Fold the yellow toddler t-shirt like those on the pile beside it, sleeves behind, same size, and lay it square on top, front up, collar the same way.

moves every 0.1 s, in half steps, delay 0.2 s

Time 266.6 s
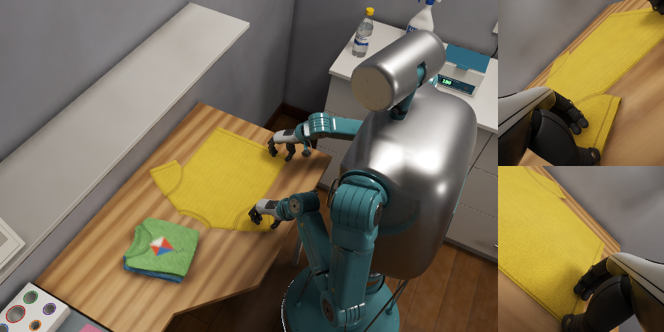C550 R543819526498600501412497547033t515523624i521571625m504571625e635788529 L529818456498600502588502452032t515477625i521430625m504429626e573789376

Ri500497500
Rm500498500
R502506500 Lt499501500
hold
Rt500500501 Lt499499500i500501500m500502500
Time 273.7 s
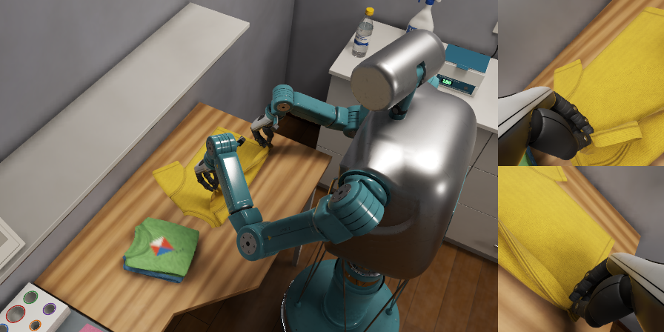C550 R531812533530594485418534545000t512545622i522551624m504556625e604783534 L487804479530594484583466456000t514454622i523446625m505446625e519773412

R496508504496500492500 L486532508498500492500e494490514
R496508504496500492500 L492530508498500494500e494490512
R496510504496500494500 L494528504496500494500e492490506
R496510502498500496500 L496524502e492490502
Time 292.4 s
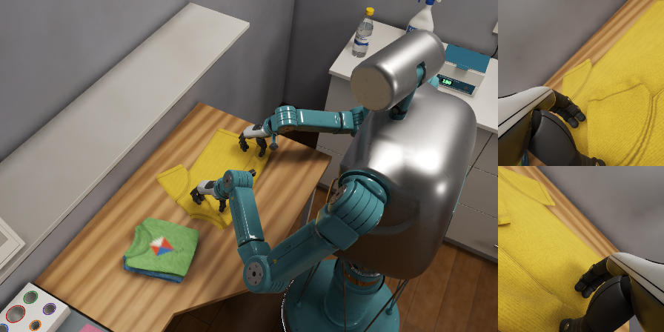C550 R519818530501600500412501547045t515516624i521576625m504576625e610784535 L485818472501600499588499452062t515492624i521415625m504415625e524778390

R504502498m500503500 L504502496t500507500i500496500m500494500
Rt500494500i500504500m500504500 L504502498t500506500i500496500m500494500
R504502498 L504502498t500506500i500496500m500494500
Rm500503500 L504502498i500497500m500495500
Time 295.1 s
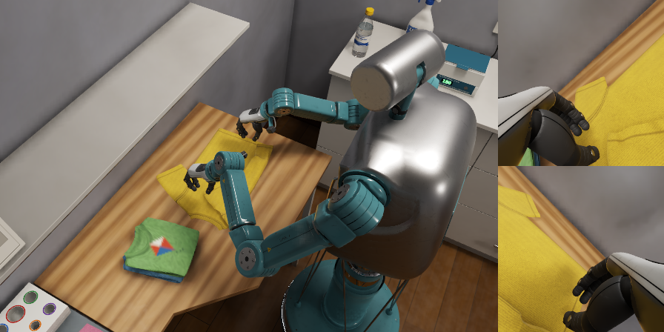C550 R515806537500600500410500545023t515527624i521566625m504565625e605781540 L477806480500600500589500455025t515474625i521434625m504432625e519774399

R488484518500496502500t499493502i500505502m500503501 L478484520500496502500
R488486518 L478486520t500502500
R488486516500498500500 L478486518502498500500
R490488514 L482486516502498500500
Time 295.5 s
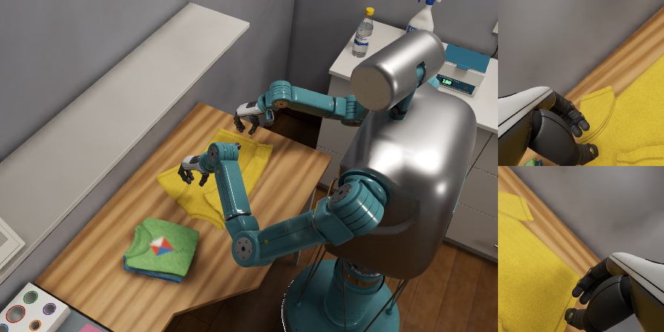C550 R512803541500600500410500543020t515530624i521565625m504564625e603779542 L472803484500600500590500457022t515472625i521435625m504434625e517772405

R492488514 L484488514
R492490512500498500500 L486490512
R496494508 L490494510500498500500
hold
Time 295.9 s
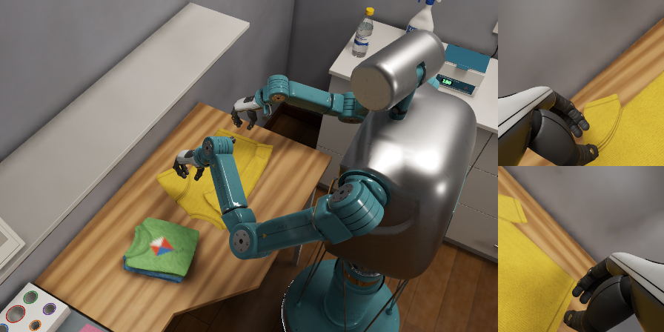C550 R510800544500600500409500542022t515528624i521565625m504565625e601777544 L468800487500600501591500458023t515472624i521434625m504434625e515769409

L500500500
hold
hold
hold
hold
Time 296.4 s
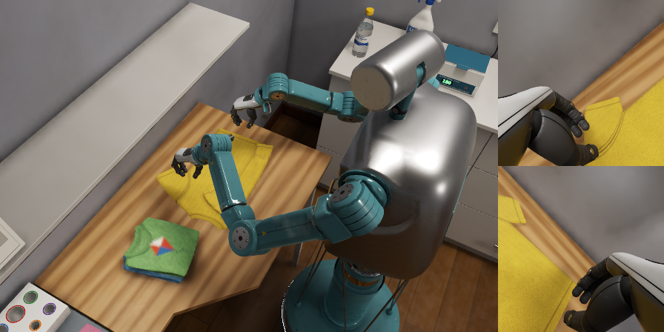C550 R510800545500600500409500541022t515528624i521565625m504565625e600776544 L467800488500600501591500459023t515472624i521434625m504434625e515769411

B506501500
B520503500
B533504500
B537505500
B529504500
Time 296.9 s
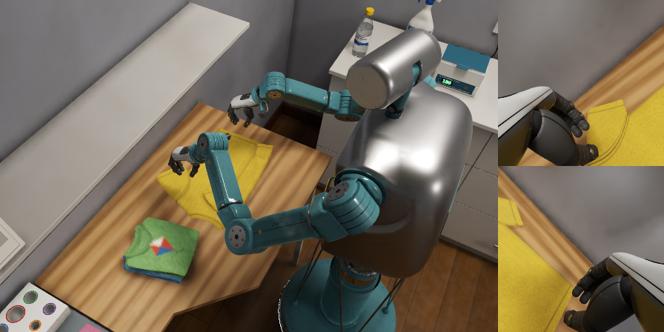C550 R505799547499600500409500541022t515528624i521565625m504565625e597776545 L463799490500600501591501459023t515472624i521434625m504434625e511769412

R502496498 B513502500
hold
hold
hold
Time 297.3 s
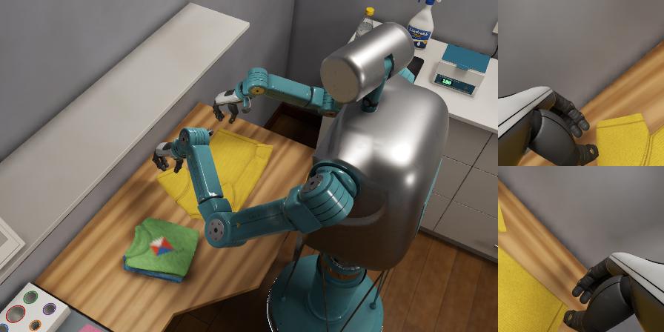C550 R494800551500600500409500541022t515528624i521565625m504565625e585776550 L452800494500600500591500459023t515472624i521434625m504434625e500769417

hold
L500500500
hold
hold
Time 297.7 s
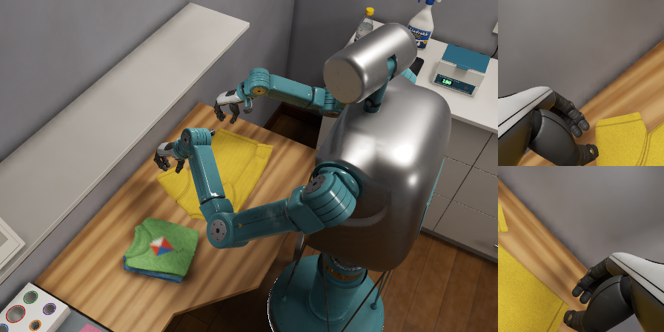C550 R495800550500600500409500541022t515528624i521565625m504565625e586776549 L453800494500600501591500459023t515472624i521434625m504434625e500769416

hold
R496508502 L494508504
R494516504 L490516508
R490522504 L484522512
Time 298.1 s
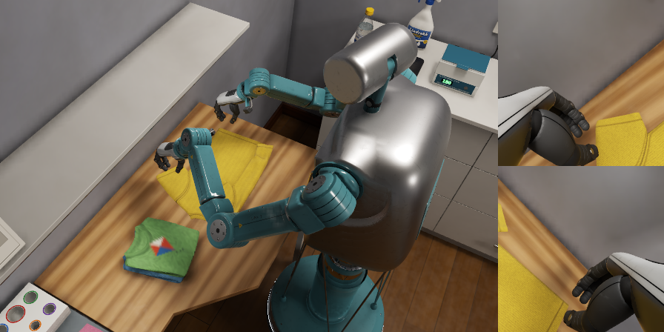C550 R495800550500600500409500541022t515528624i521565625m504565625e586776550 L453800494500600501591500459023t515472624i521434625m504434625e500769416

R488524506 L482524514
R488528508 L480526514
R486530508 L478530516
R486530506 L478530516500500500500
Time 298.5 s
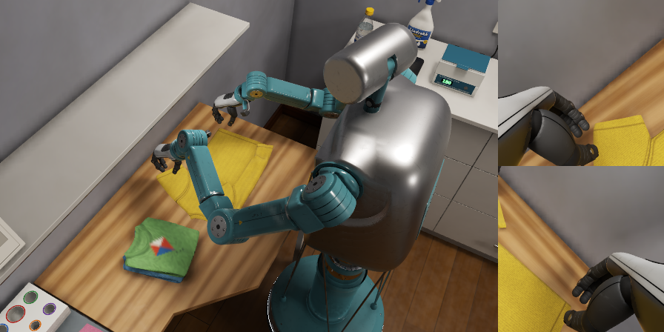C550 R493804552500600500409500541022t515528624i521565625m504565625e585776549 L450805496500600500591500459023t515472624i521434625m504434625e501768419

R486530506 L478530516
R488528506500500498500 L478528514500500500500
R488526506 L482526514
R488522506 L484522512
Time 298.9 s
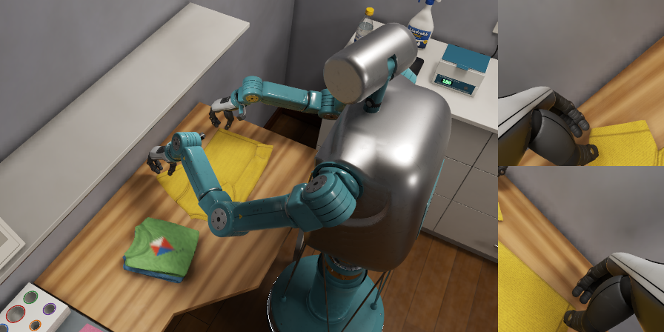C550 R490811553500600500409500541022t515528624i521565625m504565625e584777547 L445811500501600500591499459023t515472624i521434625m504434625e501767424

R492520506 L486518510
R496520504 L492518506
R500520500 L498520502500500500500
R500512500 L500514500
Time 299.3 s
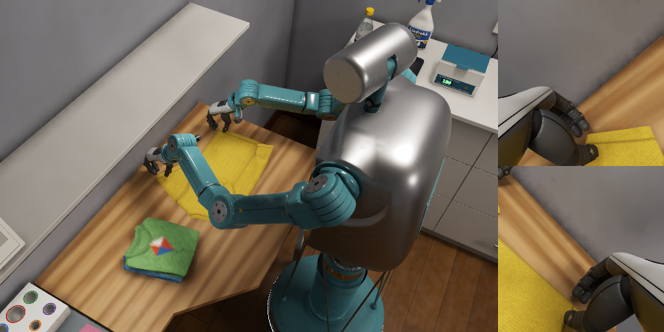C550 R488816554501600500409501541022t515528624i521565625m504565625e582776546 L442816502501600500591499459023t515472624i521434625m504434625e501765428

R500504500
hold
hold
R500500500 L500502498
R500504500 L500504500
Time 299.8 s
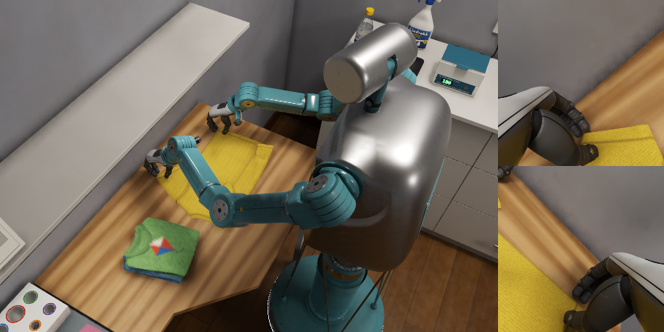C550 R488818554501600500409501541022t515528624i521565625m504565625e583777546 L442818502501600500591499458023t515472624i521434625m504434625e501765429

R500506500 L500506500
R500506500 L500506500
R500506500 L500508500
R500508500 L500508500
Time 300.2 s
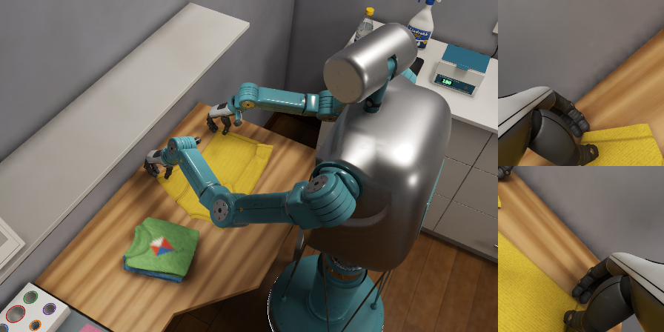C550 R488819554501600500409501541022t515528624i521565625m504565625e583777546 L442819502501600500591499459023t515472624i521434625m504434625e502765430

R500508500 L500508500
hold
hold
hold
R502508500t501501500i500499500 Lt501498500
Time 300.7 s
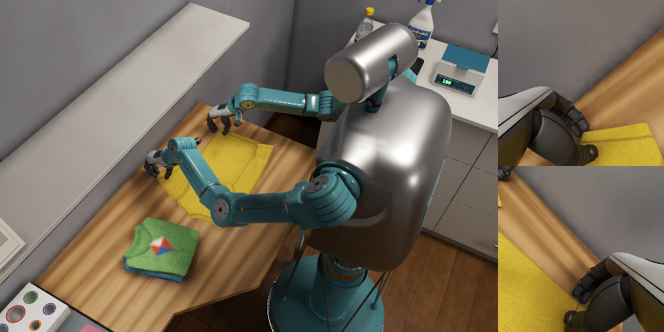C550 R488819554501600500409501541022t515528624i521565625m504565625e582777545 L442819502501600500591499458023t515472624i521434625m504434625e502765430

Rt501505499i500496499m500499500 L502508498t501492498i500504499m500502499
R504508500t501503500i500497500m500497500 L504508498t502484495i500509497m500505498
R504508500t501507499i500496499 L504506498t503476491i500515495m500508497
R504508500t502517495i500490497m500495498 L502504498t503474489i499516494m500509497
R504506498t503528489i499482493m500491496 L502504498i499512495m500507497
R506506498t503527488i499483493m500490496 L504504498t503481491i499514494m500505498
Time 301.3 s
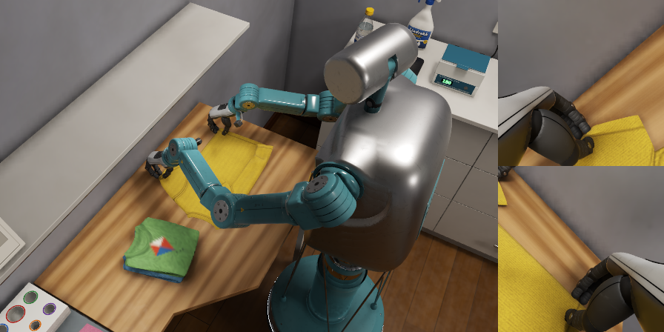C550 R489819554501600500409501541016t515531624i521561625m504563625e583777545 L443820502501600500591499458002t516458620i521443622m504439623e502766429

R508504496i499485494 L506506496t503480490i500516494m500504499
R508506496t503522489i499484493m501495498 L508506496m500505499
R510506496t503522489i499482492m501494498 L512508496t503480490i499518493
R510508498t504523489 L510508496t503479490m500505499
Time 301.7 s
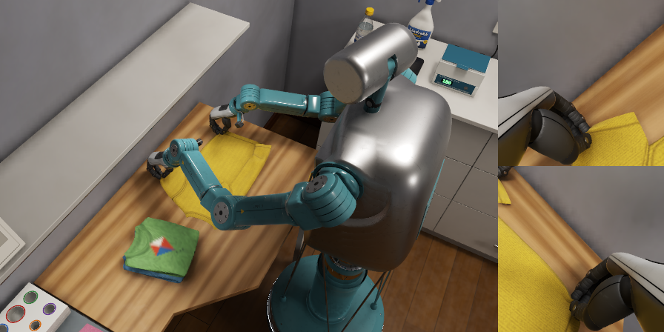C550 R490819554501600500409501541000t515543621i521556623m504555622e584778545 L443820502500600500591500459000t516455620i521442623m504445622e502766428

Ri502481492m500494498 Li497518493
L504510498t503478489i497519492m501505498
Rt506524488i503480492m500493498 Li498520492m501506498
Lt504477488
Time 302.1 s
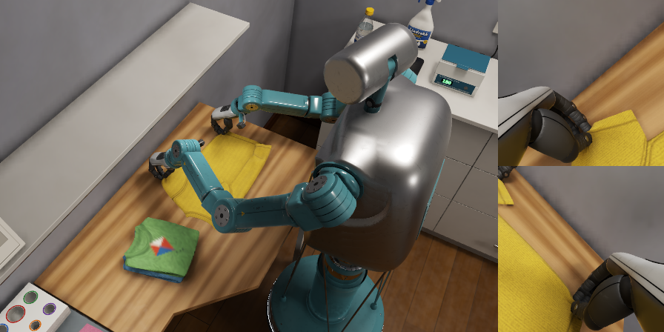C550 R491819553500600500409500541000t513543621i516556624m504555623e585778545 L444819501500600501591500458000t516455621i522442624m504447622e503767427

R502510500t505525487i501480491m501493497
Rt504525487i497481491m501492496 Lt504476488i503521491m500506497
hold
hold
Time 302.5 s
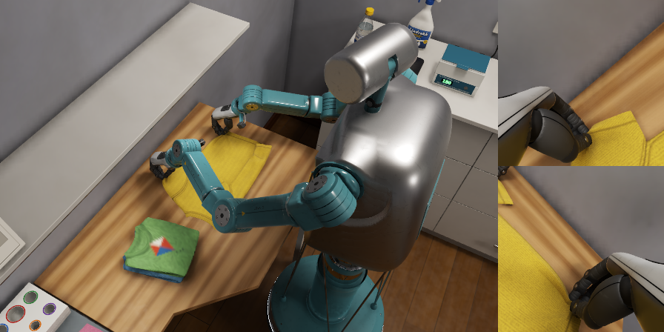C550 R491819553500600500409500541000t515544621i523553624m504554623e586778545 L445819502500600501591500458000t515456621i517442624m504447623e503768427

Rt505525487
Ri498481491 Lt504476487
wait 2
R502502502502500502500t505526487m500491496 L502492494498500502500
R504496500502500504500 L504472492500500504500
R506490500504500506500 L508456496502500508500
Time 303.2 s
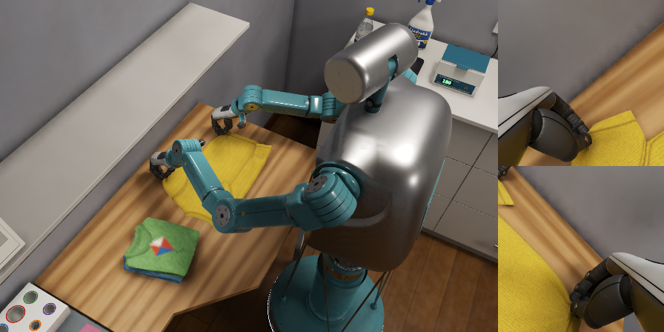C550 R491819553500600500409500541000t514544621i521553624m505554623e585778545 L445819501500600501591500458000t515455621i517442624m503447623e503768427

R506486500504500508500t505526486i498480490 L514456496502498508500i503522491
R506484498504500508500 L520458494502500506500
R508486496504500508500m501490496 L520458492504500506500m501507497
R508486496504500508500 L524462490504500508500t503475487i500522490
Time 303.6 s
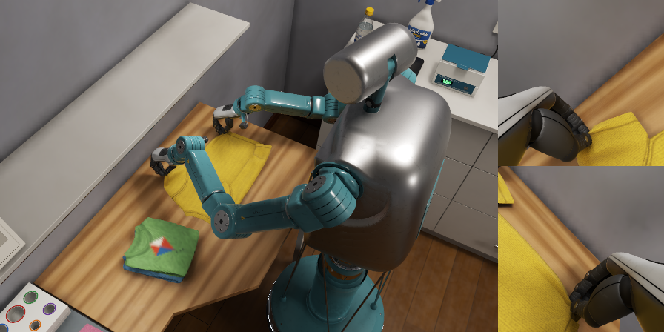C550 R492817553496600502409495541000t514544622i521553625m504554624e588780546 L446812500495600502591505459000t516455621i518442625m503447623e503769423

R510486496502500508500t505527486 L530464488502500508500
R510488496502500506500i498479490 L534466486502500508500
R512488496504500506500 L536470484502500506500t503474487
R512490494504500508500 L538474484504500506500i501523490
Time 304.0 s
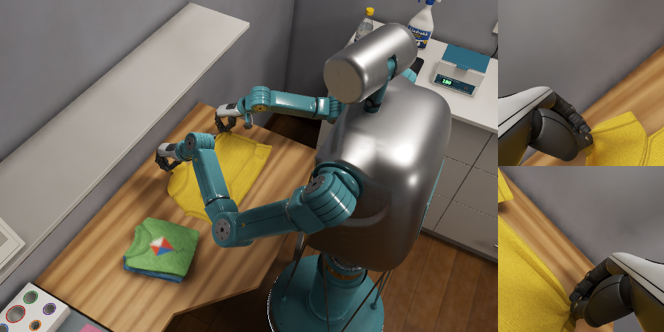C550 R493814552490599504409489541000t514544622i521553624m504553624e592781546 L451804498490599504590511459000t517455622i519442625m504449622e504771418

R512492494504500508500t505528485i498479489m500490494 L540478484504500506500t503474486m501506497
R514492494504500508500 L542480482502500508500i501524489e508510474
R514494494504500508500m501490495 L544484482502500508500m501507497
R514496494504500508500 L546490480502500506500
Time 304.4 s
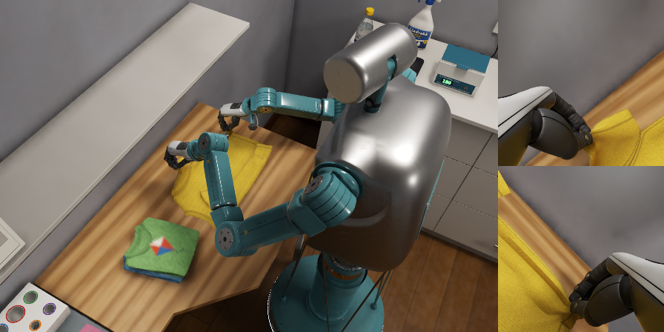C550 R495812551485599507410483541000t514544622i521552625m504553624e596782545 L459798495485599507590517459000t517455622i519442625m504449623e506775413

R514498494502500508500 L546492480502500506500
R516498494502500506500 L546496480502500508500
R514498494504500506500 L544500482502500508500t502473486
R508500496 L528502488502500504500
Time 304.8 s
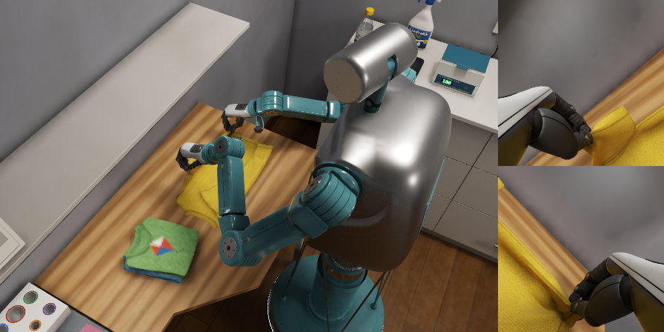C550 R498811550479597509411477540000t513544622i521552625m504553624e601784545 L469795491479597509589523460000t517455622i520442626m505449623e509777407

hold
hold
Lt502474485
hold
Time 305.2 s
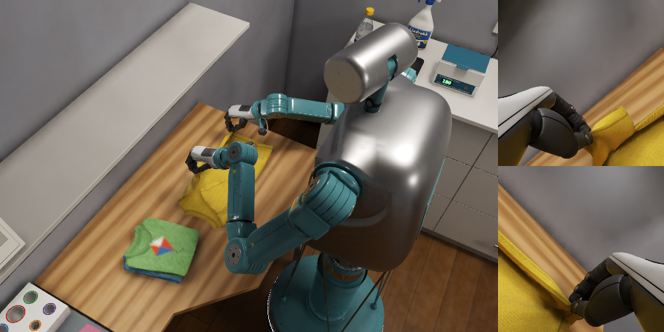C550 R500811549476596511412474540000t513544622i521552625m504553624e604784544 L474795488476596511588527460000t517454622i520442626m505449623e512780404

hold
R500500500
hold
hold
hold
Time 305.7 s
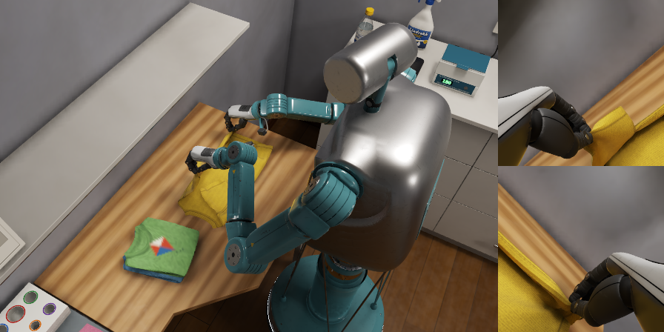C550 R500811549476597511412474540000t513544622i521552625m504553624e604784544 L474795488476597510588526460000t517454622i520442626m505449623e512780404

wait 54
R502500500500502502500 L504500498
R508502498500504504500 L516504490502502502500
R512502494502504506500 L532510482504504506500
R514502492504502508500 L538514478504502508500e518510464
R516504492504500510500 L538520480504500508500
R514506494504500510500 L534526482504500508500
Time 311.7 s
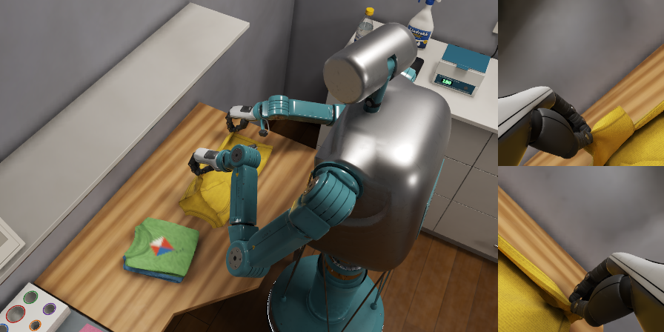C550 R501811549474596512413471541000t513544622i521552625m504553624e606785543 L478796486474596512587528459000t517454622i519442626m505449623e514781401

R514508494504502508500 L532528484504500508500
R514508494504500508500 L528530484504500508500
R512508494504500508500 L524532484504500508500
R510508496504500508500 L520532488504500510500
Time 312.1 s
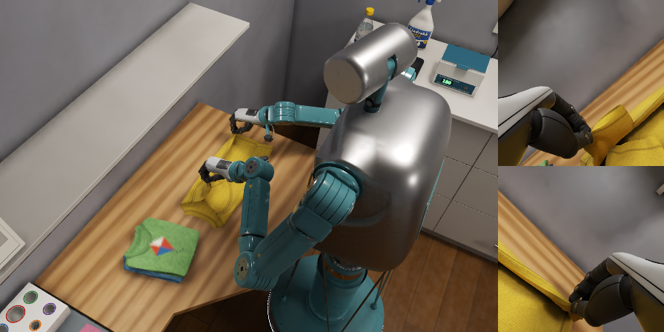C550 R504812547468594515416465541000t513544622i521552625m504553624e612787540 L485800482469594515585535460000t517454622i519442626m505449623e519783394

R510510494504500510500 L516534490504500510500
R508510496504500510500 L514536492504500508500
R506512496504500508500 L510536494504500508500
R504512498504500506500 L506534498502500506500e508502490
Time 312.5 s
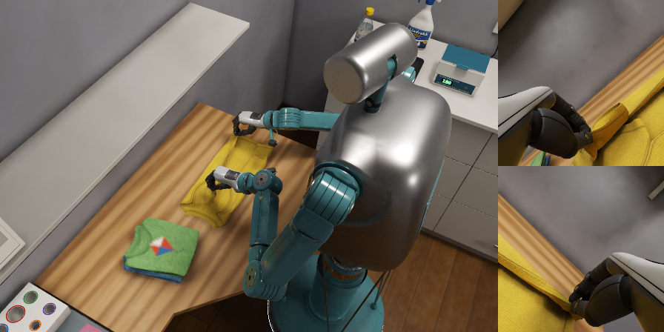C550 R506813546462591518418458539000t513544622i521552625m504553624e617788538 L489807480462591518582542461000t517454622i519442626m505449623e524785389

R504512498504500504500 L504530498502500504500e504500494
L502518500
R500502500500500502500
hold
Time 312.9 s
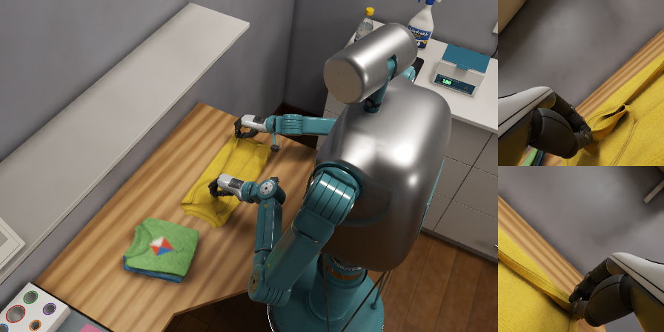C550 R507816546458588520420453538000t513544622i521552624m504553624e620789535 L490814479458589520580546462000t517454622i519442626m505449623e527785386

hold
hold
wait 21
R502502500 L502500498500500502500
R504504500500500498500i498480490 L506502496t502475486
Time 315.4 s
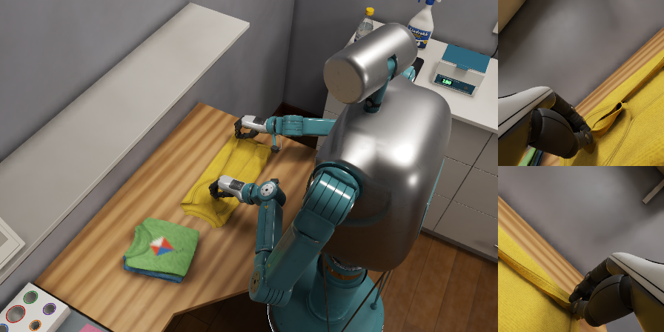C550 R507816546457588520421453538000t513544622i521552624m504553624e620789534 L491815479458589520580546462000t517454622i519442626m505449623e527785386

R508504498496500492500t505520491i499487494m501494497 L508502494498502494500t501483491i500519492m500503498
R510502496494500486500t503506498i499497498m501499499 L508502496494500486500t499498499i501509497m499498501
R506500498490500480500t501490502i499510501m500509501 L504500498490500480500t498513502i502497500m499489502
R502498500488500474500t501493502i499505501m500504501e470490532 L502500500488500476500t497510502i502500499m499493502
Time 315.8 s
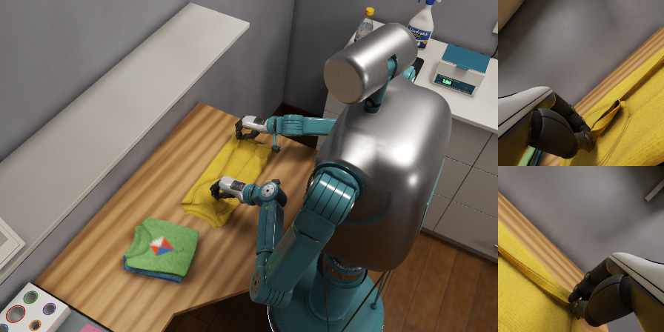C550 R508817545461590519419456539000t514543623i522551625m504553625e620788535 L492815478460590519581544461000t517455622i519442626m505449623e528785386

R500498500488500472500t502487502i499509501m500508501 L500496500488500472500t497516502i501493500m500490501
R500498500486500470500t501495501i500503500m500502500 L500496500486500470500t499506501i500497500m500497500
R500496500484500470500t500493500i500507500m500506500 L500496500486500470500t500507500i500494500m500494500
R498494500486500470500t500495500m500505500 L498496500486500470500i500496500m500496500
